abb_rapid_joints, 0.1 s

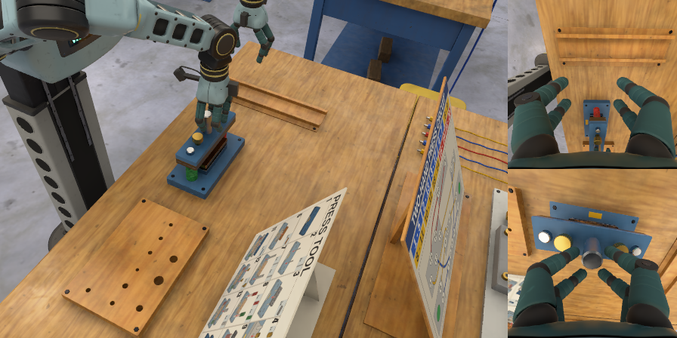R joints 123 5 -127 94 -54 60 148, 436 6 151, 0 0 -100, -17 98 0, 33, tips 18 -25 131, 19 24 131, -19 16 129, -19 -16 129. L joints 112 70 -106 123 -82 90 52, 398 263 191, 0 0 -100, 100 1 0, 66, tips 19 41 131, 19 -41 131, -19 -41 131, -19 41 131. Torso joints 743. Camera 791 -629 803, -24 62 -74, 90 43 7
T_ROB_R: MoveAbsJ [123.3,5.3,-126.5,93.9,-53.8,60.5,147.6], vmax, fine, tool0;
T_ROB_R: g_MoveTo 32.8;
T_ROB_R: Set_thumb [18.1,-24.8,130.6];
T_ROB_R: Set_index [18.6,24.2,131.2];
T_ROB_R: Set_middle [-18.6,16.0,128.7];
T_ROB_R: Set_ring [-18.6,-16.2,128.5];
T_ROB_L: MoveAbsJ [111.7,69.7,-105.7,122.8,-81.5,89.9,52.4], vmax, fine, tool0;
T_ROB_L: g_MoveTo 66.0;
T_ROB_L: Set_thumb [19.0,41.3,130.6];
T_ROB_L: Set_index [18.6,-41.0,131.1];
T_ROB_L: Set_middle [-18.6,-41.1,131.1];
T_ROB_L: Set_ring [-18.6,41.2,131.0];
Set_torso [743.2];

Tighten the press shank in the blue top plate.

T_ROB_R: MoveAbsJ [119.6,6.4,-121.6,93.5,-58.9,64.2,118.3], vmax, fine, tool0;
T_ROB_R: g_MoveTo 33.8;
T_ROB_R: Set_thumb [18.9,-24.7,130.5];
T_ROB_R: Set_index [18.6,24.8,131.1];
T_ROB_R: Set_middle [-18.6,23.4,130.5];
T_ROB_R: Set_ring [-18.6,-24.2,130.5];
T_ROB_L: g_MoveTo 66.8;
T_ROB_L: Set_thumb [19.0,41.9,130.6];
T_ROB_L: Set_middle [-18.6,-41.0,131.2];
T_ROB_L: Set_ring [-18.6,41.0,131.0];
